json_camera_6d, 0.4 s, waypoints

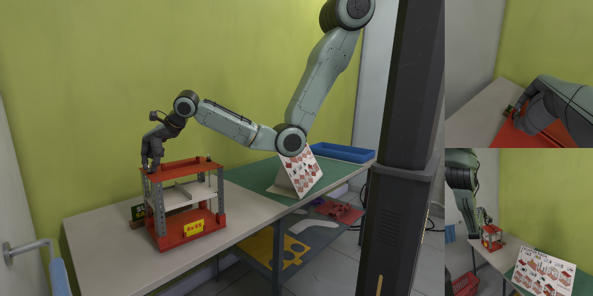R -252 63 794, -20 98 8, -69 -20 70, 5, tips 11 39 148, 22 74 150, 8 52 87, -13 48 78. Base. Camera 528, -2 -97 -24
{"arm": {"position": [-0.252, 0.063, 0.794], "rotation": [-0.698, -0.083, -0.712, -0.689, -0.196, 0.698], "gripper": 0.005, "thumb": [0.011, 0.039, 0.148], "index": [0.022, 0.074, 0.150], "middle": [0.008, 0.052, 0.087], "ring": [-0.013, 0.048, 0.078]}, "base": [0.000, 0.000, 0.000]}

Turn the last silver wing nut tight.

{"arm": {"position": [-0.248, 0.065, 0.793], "rotation": [-0.643, -0.032, -0.765, -0.752, -0.166, 0.638], "gripper": 0.011, "thumb": [0.019, 0.034, 0.149], "index": [0.021, 0.079, 0.150], "middle": [0.008, 0.052, 0.089], "ring": [-0.013, 0.048, 0.079]}, "base": [0.000, 0.000, 0.000]}
